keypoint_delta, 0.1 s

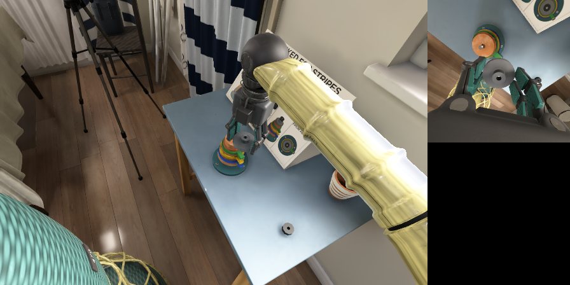R 102 463 389, -1 100 -2, 79 0 -61, 60. Camera 1413, 3 78 63, 100 -4 0

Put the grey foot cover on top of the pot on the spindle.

R487496543506500493494501511
